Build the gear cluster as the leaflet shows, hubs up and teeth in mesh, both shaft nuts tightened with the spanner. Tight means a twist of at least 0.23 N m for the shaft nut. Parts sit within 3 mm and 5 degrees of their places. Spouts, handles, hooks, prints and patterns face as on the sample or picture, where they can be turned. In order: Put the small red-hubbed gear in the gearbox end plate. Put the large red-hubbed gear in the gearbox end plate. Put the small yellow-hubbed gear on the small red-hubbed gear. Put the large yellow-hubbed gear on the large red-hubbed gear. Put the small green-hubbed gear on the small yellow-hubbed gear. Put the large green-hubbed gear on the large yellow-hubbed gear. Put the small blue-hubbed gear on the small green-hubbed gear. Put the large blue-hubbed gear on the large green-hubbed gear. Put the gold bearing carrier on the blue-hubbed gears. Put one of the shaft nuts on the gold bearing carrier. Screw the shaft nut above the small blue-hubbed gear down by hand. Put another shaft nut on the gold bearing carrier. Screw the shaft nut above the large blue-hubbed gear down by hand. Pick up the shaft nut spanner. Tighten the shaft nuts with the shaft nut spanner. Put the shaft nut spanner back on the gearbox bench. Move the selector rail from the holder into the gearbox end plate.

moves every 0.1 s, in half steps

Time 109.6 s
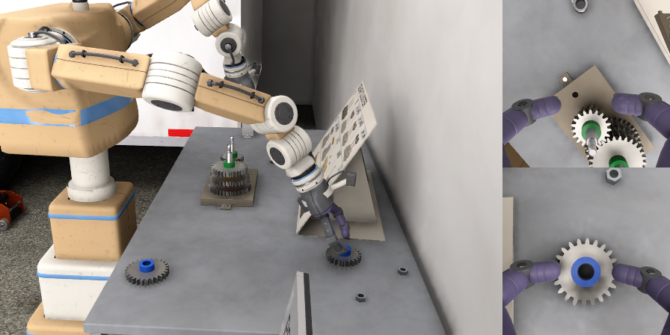C521 R547636485552585488478500403044t500470630i500530630e462551480 L496604595516596524582500443043t500530630i500470630e462514623

L513506548496432502500e513516509
L511506546496432502500e512514514
L511506546494430500500
L513508548494430500500e516518521
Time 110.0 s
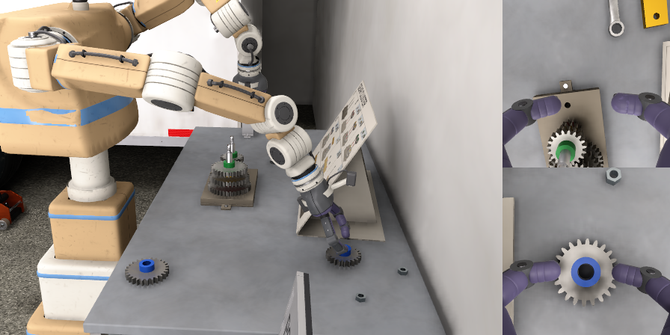C521 R547635485552585488478500403044t500470630i500530630e462551480 L499605604503597525600500490043t500530630i500470630e465516627

L514508546494432500500e515518522
L513506545496432499500e516522526
L511506546496432499500e518524531
L511508546494432497500e515518536
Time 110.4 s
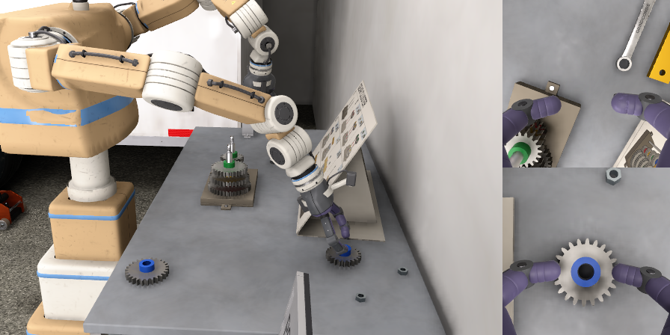C521 R547636485552585488478500403044t500470630i500530630e462551480 L502607613491598520592500540043t500530630i500470630e468520634

L513510548496432496500e512514536
L511508546496432496500
L511508546496430496500
L511510546496430496500
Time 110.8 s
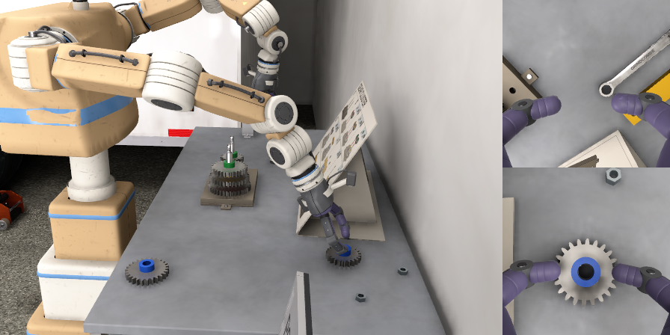C521 R547635485552585488478500403044t500470630i500530630e462551480 L505610622486598511561500579043t500530630i500470630e470522644

L511510546498430496500
L511508546498430496500e503512538
L513508545500432494500
L511508544500432494500
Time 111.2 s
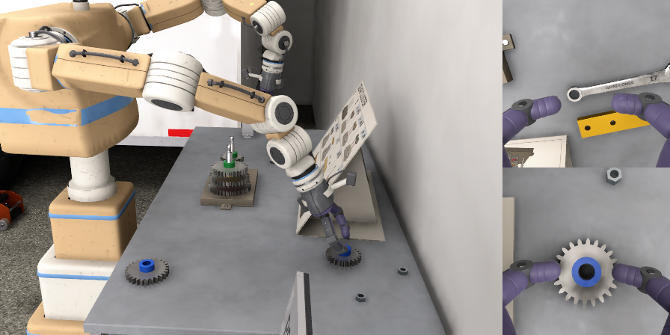C521 R547636485552585488478500403044t500470630i500530630e462551480 L509612632486599502515500599043t500530630i500470630e471525654

L511508544500432494500
L511508546500430494500
L511508544501432493500
L511508544503432494500e495512531
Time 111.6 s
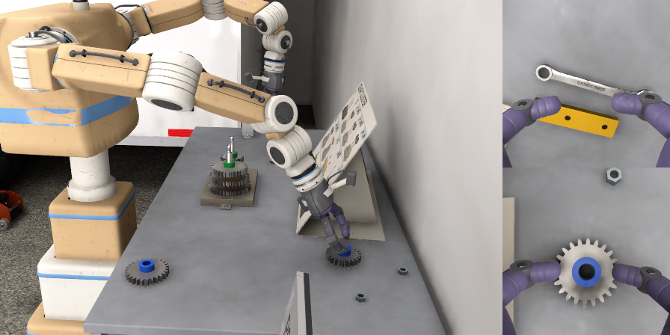C521 R547635485552585488478500403044t500470630i500530630e462551480 L512614641491600497465500594043t500530630i500470630e470529665

L511508544503430494500e495504523
L511508544503430494500
L511508544504432496500
L511508544503432497500
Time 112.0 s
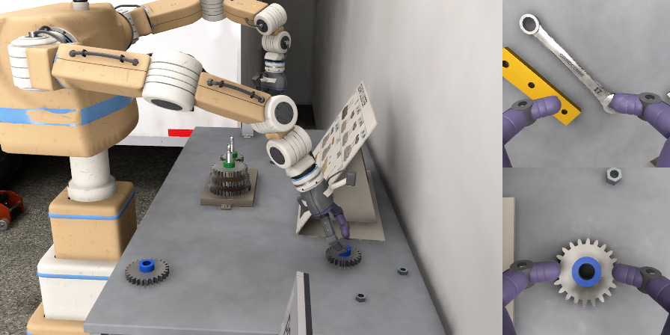C521 R547635485552585488478500403044t500470630i500530630e462551480 L515617650496600496424500565043t500530630i500470630e468531671

L511508544504430496500
L513508542506430497500
L513508542504432498500e504512496
L511506541504436498500e504506493
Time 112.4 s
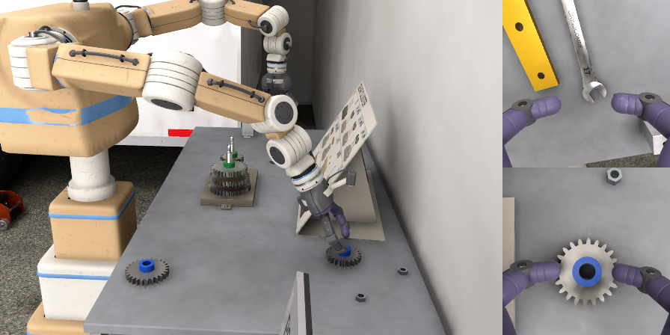C521 R547635485552585488478500403044t500470630i500530630e462551480 L519619659499600497402500520043t500530630i500470630e468534674

L508504532504448498500
L505502524504462498500
L500502514503476500500
L499500507501486499500
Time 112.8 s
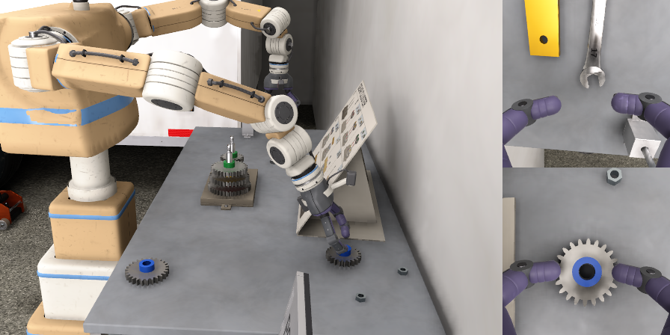C521 R547635485552585488478500403044t500470630i500530630e462551480 L520620665500600500400500490043t500530630i500470630e468536674

L497498503501492499500
L497498503500494500500
L499498501500496500500
hold
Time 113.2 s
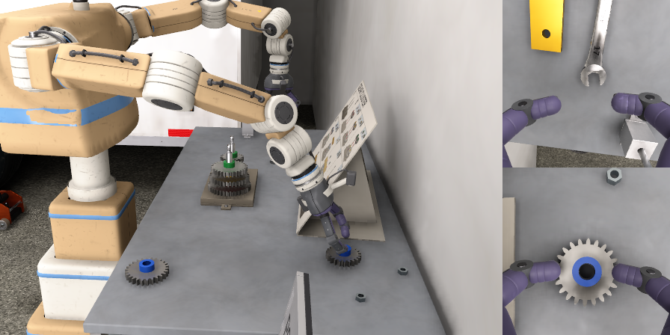C521 R547635485552585488478500403044t500470630i500530630e462551480 L521621666500600500401500485043t500530630i500470630e468536674

L496496499
hold
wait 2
R496496499 L494498497
R496496496
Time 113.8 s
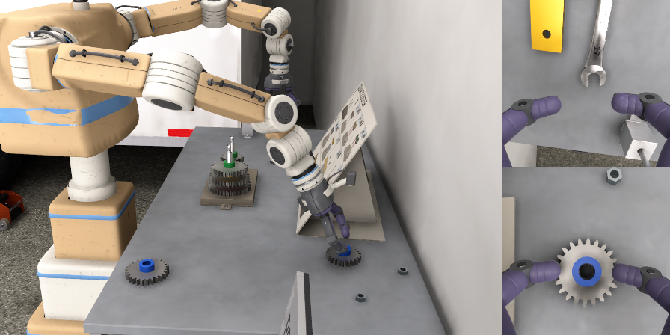C521 R547635485552585488478500403044t500470630i500530630e462551480 L521620666501600500401500485043t500530630i500470630e468536674

L493496499
hold
hold
hold
R496510502t500506500i500495500
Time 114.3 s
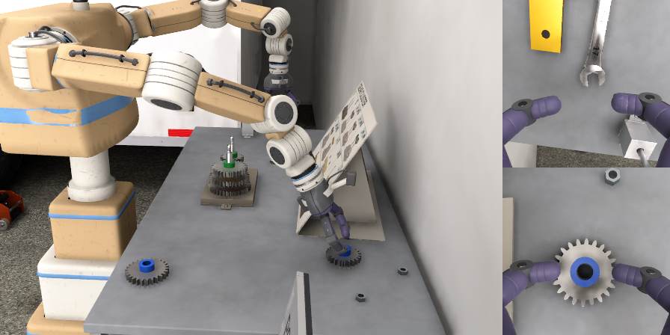C521 R547635485552585488478500403044t500470630i500530630e462551480 L521620666501600500401500485043t500530630i500470630e468536675

R494522500 L496498499
R494524500
R494516500t500503500i500496500
R494508500i500496500
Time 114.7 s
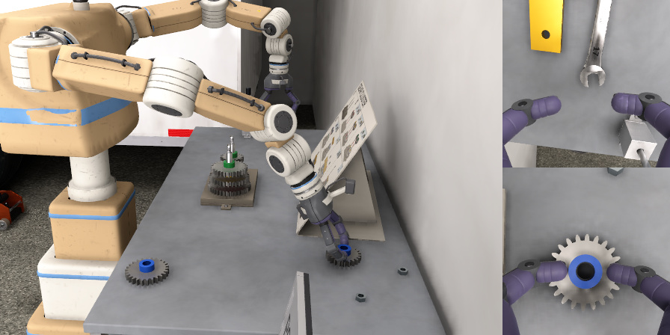C521 R546640485552585488478500403032t500476630i500525630e462554481 L521620666500600500401500485043t500530630i500470630e468536675

Rt500497500i500496500
Ri500496501
Ri500496501
Ri500496501
Ri500496501
Rt500502501i500500501
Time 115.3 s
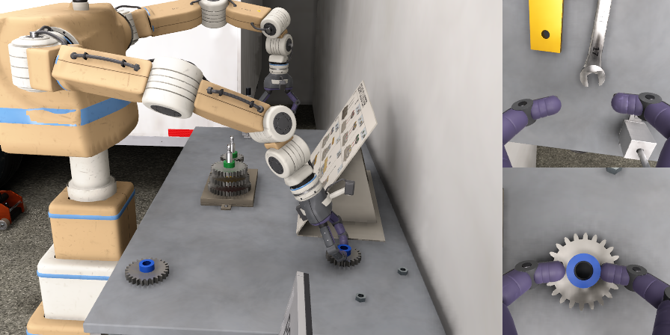C521 R546640485552585488477500403028t500474629i500519630e462554481 L521620666500600500401500485043t500530630i500470630e468536674

R497500503500500500500t500507499i500493497
Rt500512496i500485492
Rt500514494i500480488
Rt500512495
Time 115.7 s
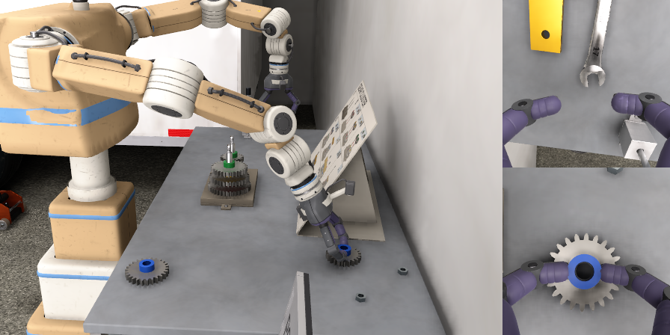C521 R547640485552585488477500403023t500478629i500518629e462554481 L521620666500600500401500485043t500530630i500470630e468536674

Rt500513495i500479489
hold
R494498500t500513494
R494496500
R496494502
R494486500t500511494i500481489
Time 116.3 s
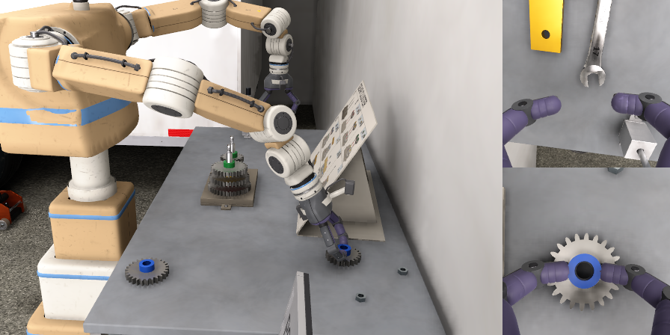C521 R546640485552585488477500403022t500479629i500518630e462554481 L521620666500600500401500485043t500530630i500470630e468536675

R492468500500498500500t500507496i500486493
R483448501500494500500t500506497i500489495
R459432503500486500500t500508497i500487494
R434424504500478500500t500509495i500485492
